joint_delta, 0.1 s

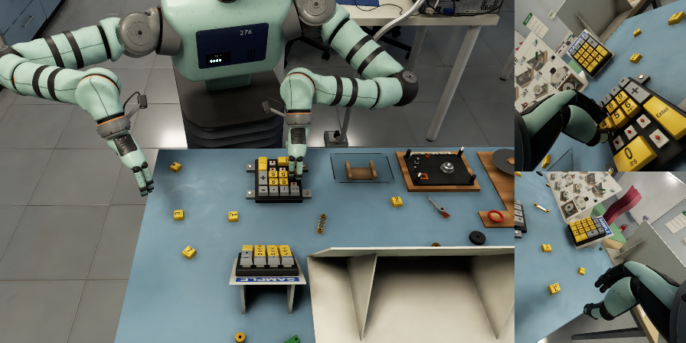R joints 49 90 -23 128 94 -76 62, 494 -269 929, 3 2 -100, 95 30 4, 32, tips 13 17 105, 18 62 105, 3 62 106. L joints 67 48 -54 133 74 -117 113, 460 75 840, 4 -1 -100, -98 20 -4, 17, tips 13 -24 104, 18 -52 106, 4 -54 105. Torso joints 150. Base. Camera 1119 -174 1575, -67 16 -72, 24 97 0

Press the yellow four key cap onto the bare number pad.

Rt500500500i500501500m500500500 L494498496498489505496485t502488497i500508498m500502499 B500500500
